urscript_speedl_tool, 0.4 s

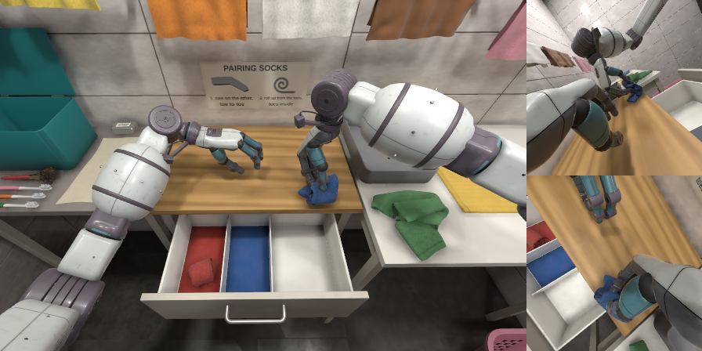R 156 507 423, 26 77 -58, -32 63 70, 9, tips 22 44 152, 30 74 154, 6 73 155. L -47 510 499, 50 87 0, -87 50 0, 36, tips 21 -30 153, 30 -86 154, 6 -86 154. Base. Head 0 48. Camera 1409, 0 74 67, 100 0 0

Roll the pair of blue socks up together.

speedl(in_tool([0.000, 0.028, -0.013, -0.04, -0.05, -0.07]), a=5) # right
rq_move(238) # right
set_thumb([0.000, 0.000, 0.000]) # right
set_index([0.000, 0.000, 0.000]) # right
set_middle([0.000, 0.000, 0.000]) # right
speedl(in_tool([0.000, 0.000, 0.000, 0.00, 0.00, 0.00]), a=5) # left
rq_move(178) # left
set_thumb([0.000, 0.000, 0.000]) # left
set_index([0.000, 0.000, 0.000]) # left
set_middle([0.000, 0.000, 0.000]) # left
set_base([0.000, 0.000, 0.000])
set_head([0.00, 0.00])
